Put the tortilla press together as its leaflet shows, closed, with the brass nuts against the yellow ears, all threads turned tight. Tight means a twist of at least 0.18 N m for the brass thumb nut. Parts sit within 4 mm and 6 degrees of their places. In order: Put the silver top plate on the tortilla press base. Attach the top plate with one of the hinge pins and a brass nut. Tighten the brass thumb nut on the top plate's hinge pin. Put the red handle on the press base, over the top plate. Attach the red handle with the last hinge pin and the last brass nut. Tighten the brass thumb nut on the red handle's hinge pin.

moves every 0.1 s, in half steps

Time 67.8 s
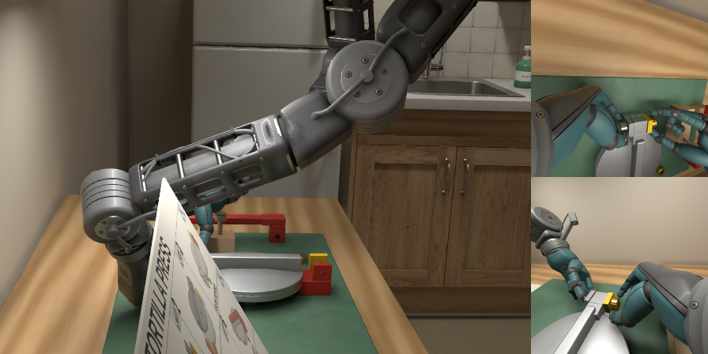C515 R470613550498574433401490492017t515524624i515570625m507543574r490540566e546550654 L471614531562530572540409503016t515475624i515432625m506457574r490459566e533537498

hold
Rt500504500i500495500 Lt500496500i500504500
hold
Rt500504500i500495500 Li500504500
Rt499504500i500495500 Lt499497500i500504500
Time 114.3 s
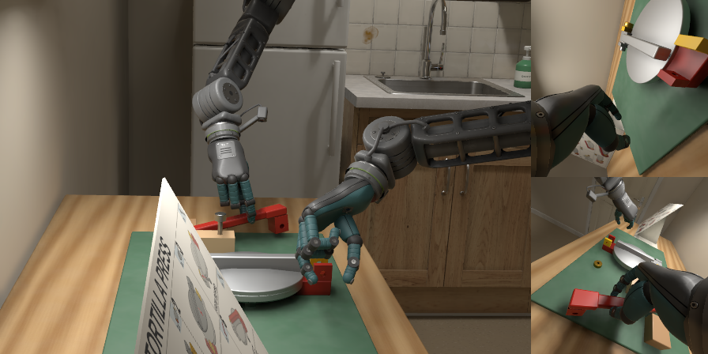C515 R493611600517599501507500400006t516532624i523561626m507545563r490543556e504517695 L526604512507574433599501510020t515478624i515428626m507456574r490459566e629537519

R499468493
R499452486503502500500t513524491i500473488
R504440469t516526490i502476490
R515440448506502501500
R522452427507500499500t508527489i500475488
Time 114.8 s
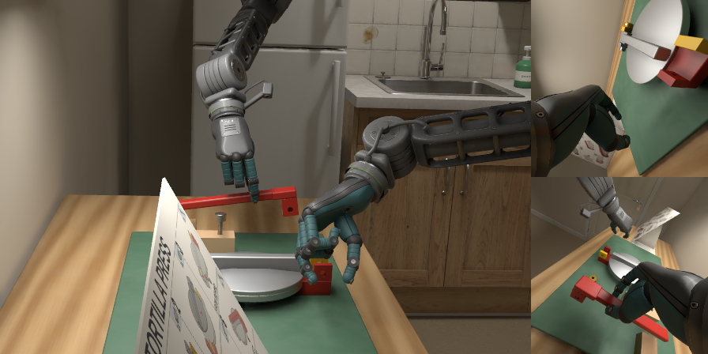C515 R495598591516599504507503400008t525529624i526560626m507545563r490543556e503516695 L526604512507574433599501510020t515478624i515428626m507456574r490459566e629537519

R524468410507500499500t501526490i496472487 L500500497
R525482402508500501500
R528492399508500501500t497524491i504478491
R528498397508500501500t491523491
R528498397508500501500
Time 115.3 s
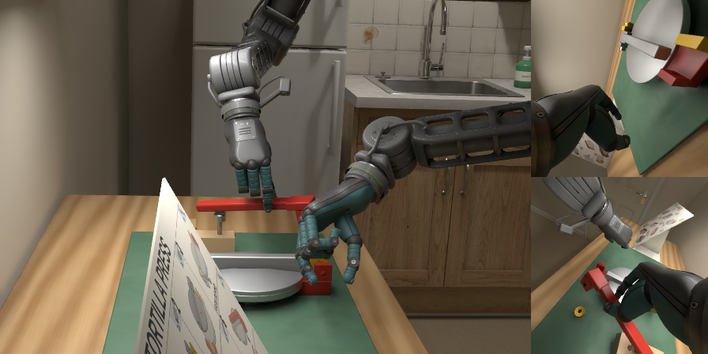C515 R502595565516598512507511401007t528531624i522561626m507545563r490543556e504537675 L526604512507574433599501510020t515478624i515428626m507456574r490459566e629537519

R528498402507500502500t490523492i500474488
R524500413507500502500
R519504427506500501500t502524491
R516508439504500499500i504475489
R514508456503500500500
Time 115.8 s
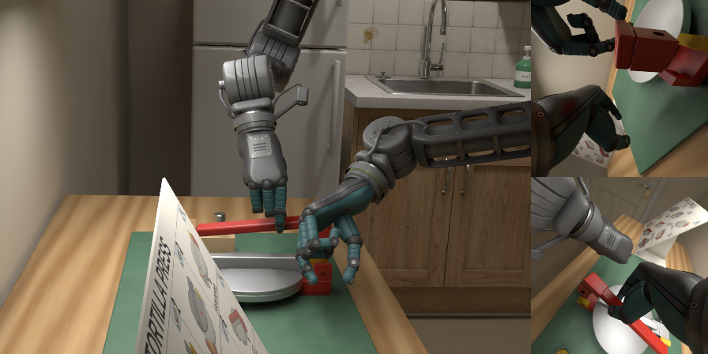C515 R508597545516597517507517402007t522531624i515561626m507545563r490543556e505548651 L526604511507574433599501510020t515478624i515428626m507456574r490459566e629537519

R511506471503500500500
R505502484t499524491
hold
Rt498524491
hold
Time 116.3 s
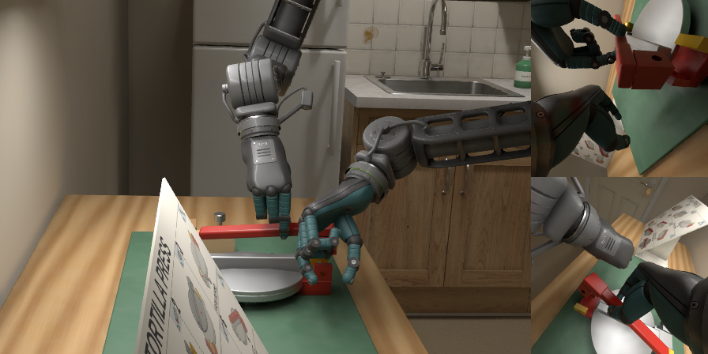C515 R509597542515597518506518402007t522531624i515561626m507545563r490543556e505549646 L526604511507574433599501510020t515478624i515428626m507456574r490459566e629537519

hold
Rt497524491
hold
hold
hold
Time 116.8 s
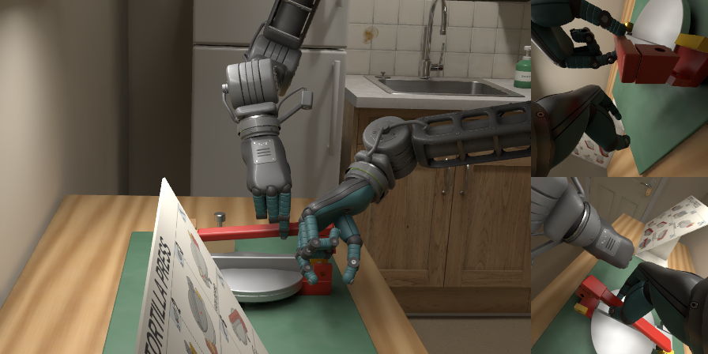C515 R509597542515597518507517402007t519531624i515561626m507545563r490543556e505549647 L526604511507574433599501510020t515478624i515428626m507456574r490459566e629537519

hold
R500500500
hold
Rt498523492i505474489
hold
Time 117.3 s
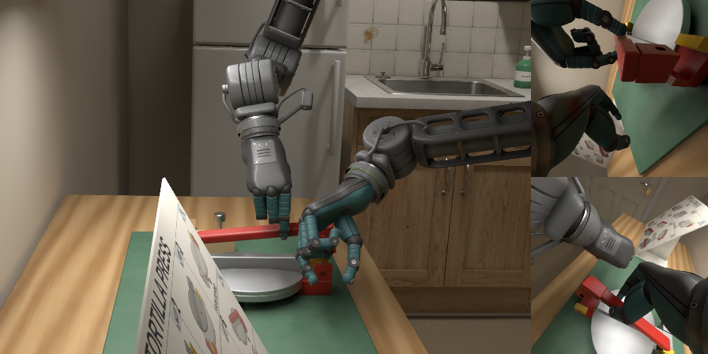C515 R509597542515597518507517402007t518530624i515561626m507545563r490543556e505549647 L526604511507574433599501510020t515478624i515428626m507456574r490459566e629537519

hold
R502500499499496506500
R502500499497490510500
R502498499497486512500
R502498499495486514500
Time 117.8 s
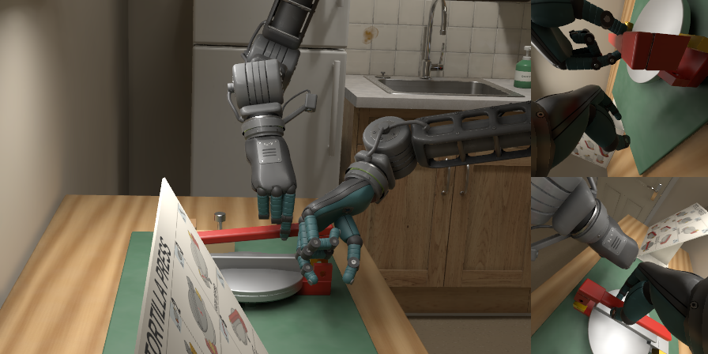C515 R509597542507598518513517402008t516530624i515561626m507545563r490543556e504549647 L526604511507574433599501510020t515478624i515428626m507456574r490459566e629537519

R502498499495486514500
R503498500497488512500
hold
hold
hold
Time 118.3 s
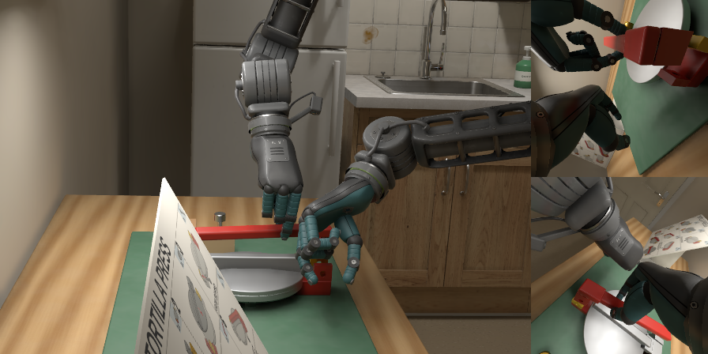C515 R509597542499599516518516403008t516530624i515561626m507545563r490543556e504548647 L526604511507574433599501510020t515478624i515428626m507456574r490459566e629537519

hold
R500500500500498500500
hold
R500498500500500500500
hold
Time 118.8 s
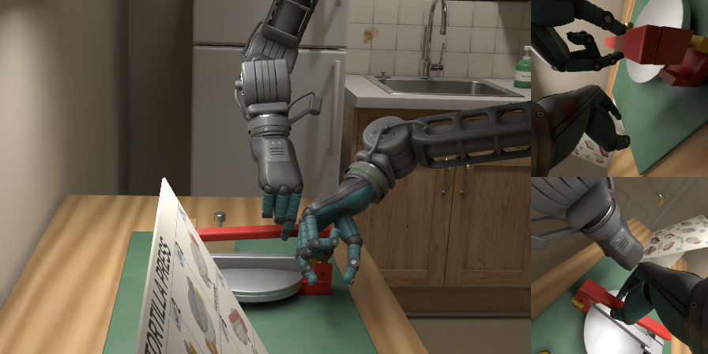C515 R509597542499599516518516403008t516530624i515561626m507545563r490543556e503548647 L526604511507574433599501510020t515478624i515428626m507456574r490459566e629537519

R500498500500502500500
R499498498500508500500
R499498498500514500500
R500498500501518502500
R500498500501518502500
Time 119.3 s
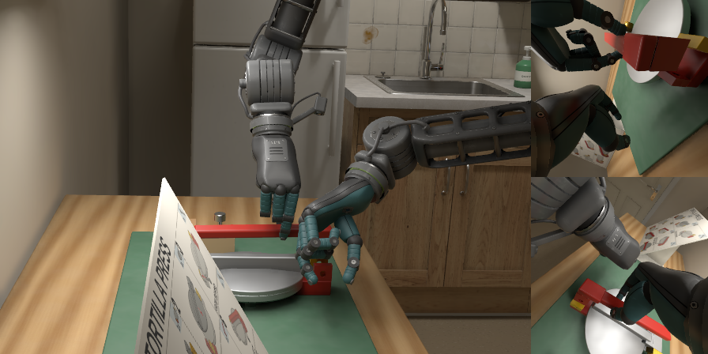C515 R509597542500599516508516402008t516530624i515561626m507545563r490543556e506549647 L526604511507574433599501510020t515478624i515428626m507456574r490459566e629537519

hold
R499498498500504500500
hold
R500498500
hold
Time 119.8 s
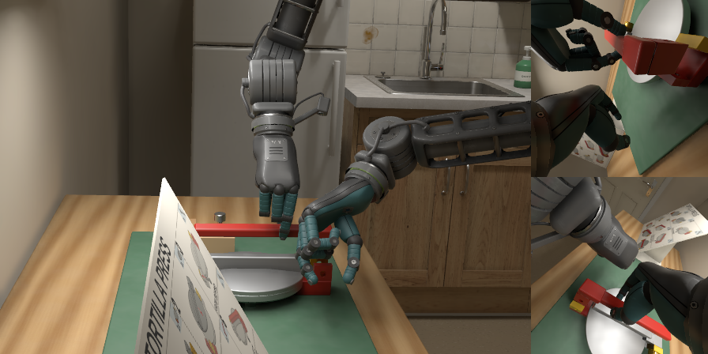C515 R509597542501599516505516401008t516530624i515561626m507545563r490543556e507549648 L526604511507574433599501510020t515478624i515428626m507456574r490459566e629537519

hold
R502500499501500502500
R503504498504502505500
R503508498
R502510499
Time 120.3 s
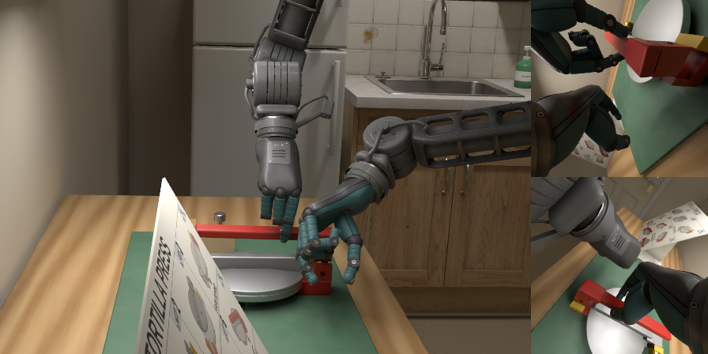C515 R510599541499598518503518402008t516530624i515561626m507545563r490543556e508550647 L526604511507574433599501510020t515478624i515428626m507456574r490459566e629537519

R499508498
R501504494
R502502493
R499502496494500499500
R498506504487500500500
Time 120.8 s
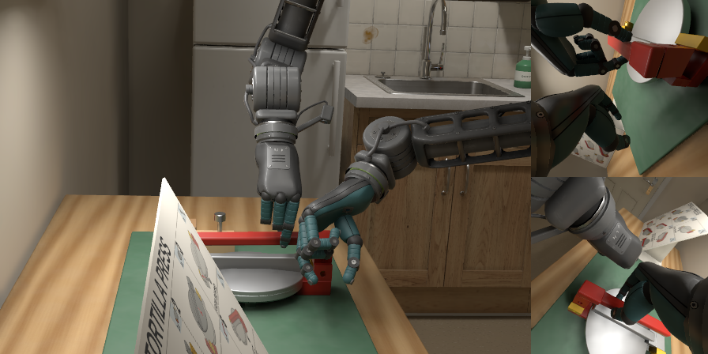C515 R510600540499599515504515401008t514530624i515561626m507545563r490543556e508550646 L526604511507574433599501510020t515478624i515428626m507456574r490459566e629537519

R499510511482500499500
R500512513480500498500
R499512511483500498500t503525491
R499512508489500499500
R499510506
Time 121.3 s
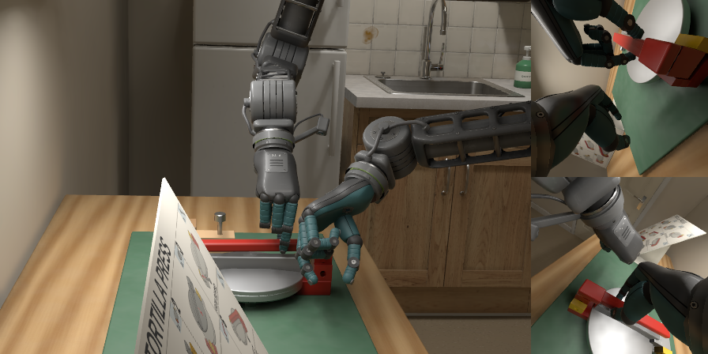C515 R509604543500600501504501400008t515530624i515561626m507545563r490543556e510548656 L526604511507574433599501510020t515478624i515428626m507456574r490459566e629537519

R500506503
hold
hold
hold
hold
R500502500497502502500
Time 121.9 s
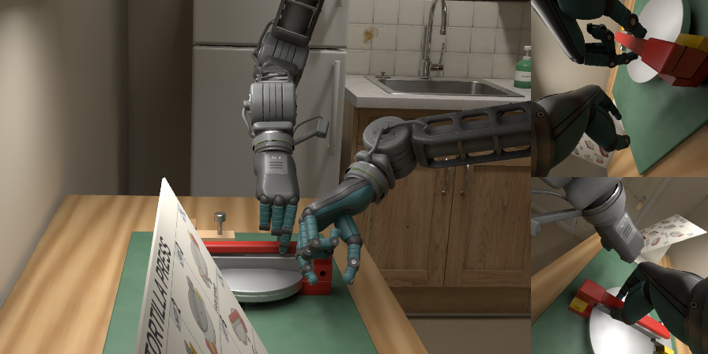C515 R509604543500600501504501400008t515530624i515561626m507545563r490543556e510548656 L526604511507574433599501510020t515478624i515428626m507456574r490459566e629537519

R500504500495502504500
R501506502
R500504500
R500502500
hold
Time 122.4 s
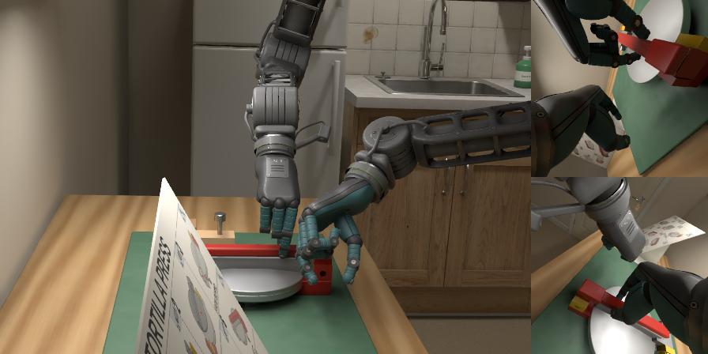C515 R510606543499600499503499400008t515530624i515561626m507545563r490543556e511548657 L526604511507574433599501510020t515478624i515428626m507456574r490459566e629537519

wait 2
R500500500t501513496i502487495
Rt500499500i500499500
Rt500498500i500502500
Rt500496500i500504500
Rt500491500i500511500m500500502r500499502
R500500500t500490500i499511499m500497504r500499505
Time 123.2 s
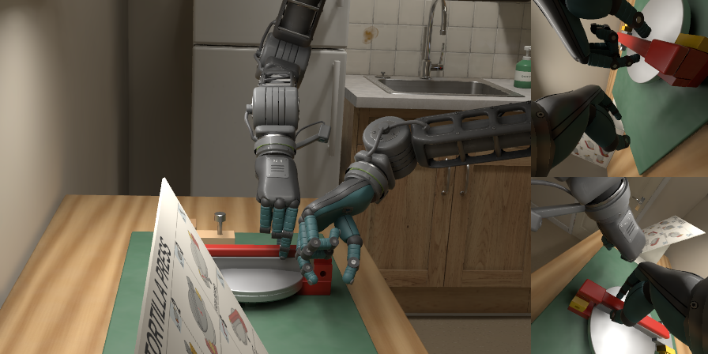C515 R510606543499600499503499400016t515525624i515567626m507545563r490543556e511548657 L526604511507574433599501510020t515478624i515428626m507456574r490459566e629537519

Rt500495500i500507499m500499509r500499506
Ri500502500m500499507r500499506
Rm500501506r500499505
Rm500501503r500499504
Rm500501502
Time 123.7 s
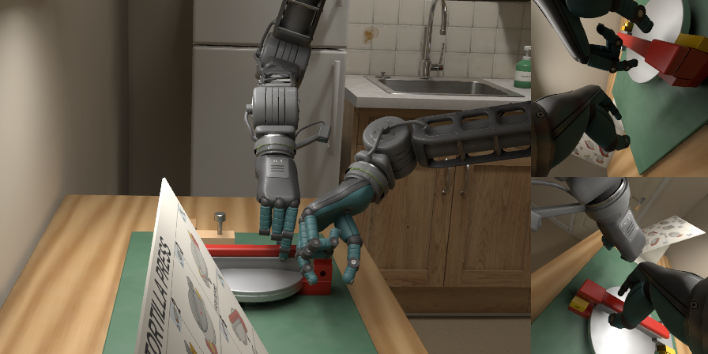C515 R510606543499600499503499400024t515520624i515574626m507543573r490541565e511548657 L526604511507574433599501510020t515478624i515428626m507456574r490459566e629537519

R500498500
R501490502
R501478504500502503500
R505464513501504512500m500500501
R513454530503506523500
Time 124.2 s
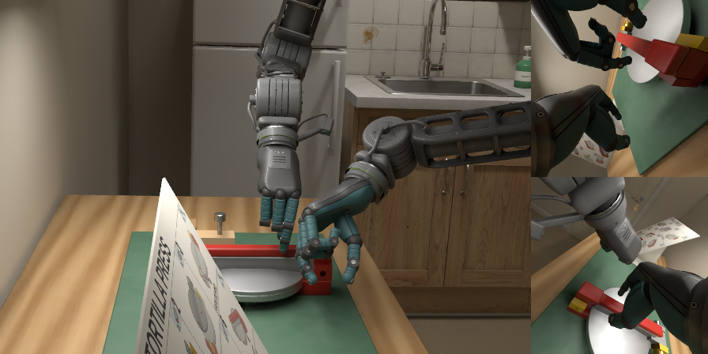C515 R510601544495600500502500400024t515520624i515574626m507544574r490540566e512548658 L526604511507574433599501510020t515478624i515428626m507456574r490459566e629537519

R520464548503508536500
R525488562504512548500
R529512569505514555500
R530532571506514556500
R529548569505514555500
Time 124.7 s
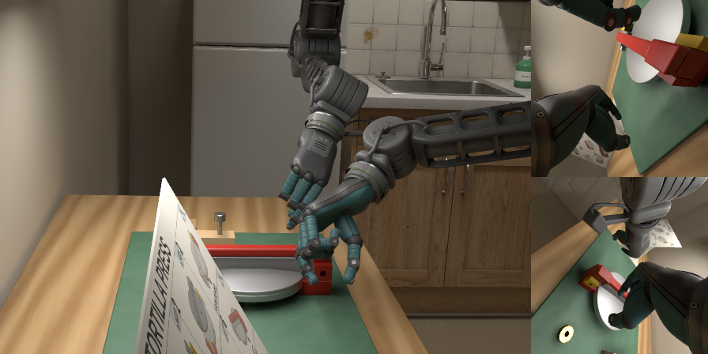C515 R515599560455589506491502400024t515520624i515574626m507544574r490540566e530545671 L526604511507574433599501510020t515478624i515428626m507456574r490459566e629537519

R529564566505512555500
R527564557504510548500
R519550541501508534500
R509530521500504520500
R502514509
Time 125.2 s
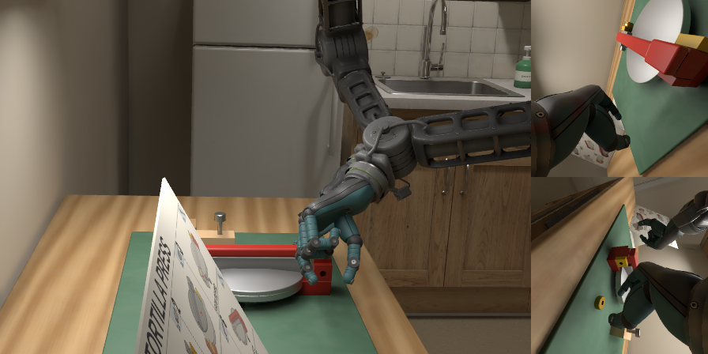C515 R520612573428568513482499402024t515520624i515574626m507544574r490540566e542543673 L526604511507574433599501510020t515478624i515428626m507456574r490459566e629537519

hold
R497500500501500502500
hold
L500500500
hold
hold
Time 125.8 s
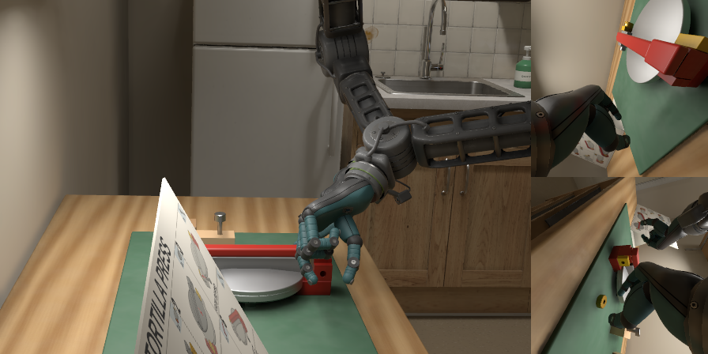C515 R519613574427567513482500402024t515520624i515574626m507544574r490540566e542543673 L526604511507574433599501510020t515478624i515428626m507456574r490459566e629537519

R502520499
R502540499
R502540499498500501500
R500528500
R501514502500500500500
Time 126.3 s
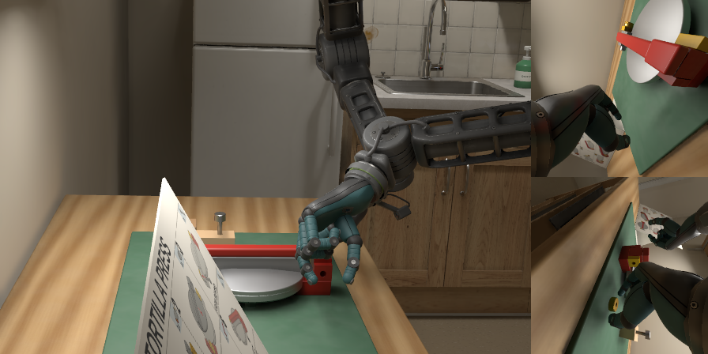C515 R520620573427567513482499402024t515520624i515574626m507544574r490540566e542544670 L526604511507574433599501510020t515478624i515428626m507456574r490459566e629537519

R500504500
hold
hold
Rt500505500i500494500
hold
Rt500505500i500494500
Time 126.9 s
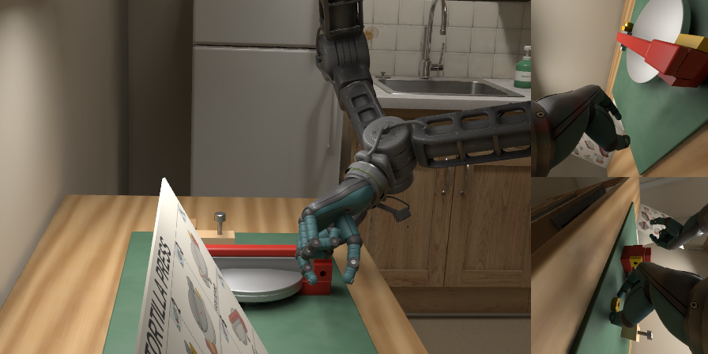C515 R520620573427567513482499402017t515524624i515569626m507544574r490540566e542544670 L526604511507574433599501510020t515478624i515428626m507456574r490459566e629537519

Rt500504500i500494500
Rt500504500i500494500
Rt500504500i500493500
Rt500501500i500497499
Rt501507498i502491497m500500499r500500499
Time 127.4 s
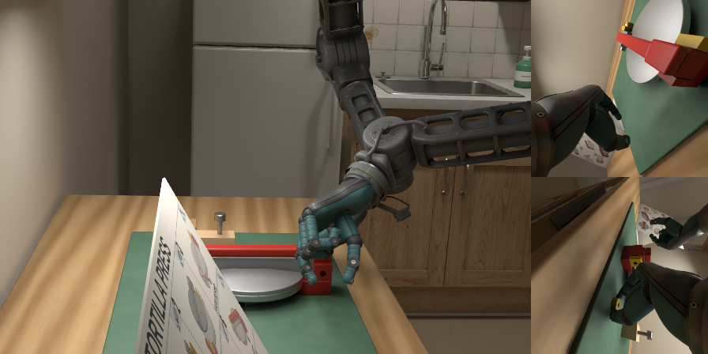C515 R520620573427567513482499402013t515526625i515563626m507544574r490540566e542544670 L526604511507574433599501510020t515478624i515428626m507456574r490459566e629537519

Rt501514496i502486495m500500497r500500497
Rt502518494i503484494
Rt502518495m500500497r500500497
Ri503483494m500500497r500500497
Rm500500497
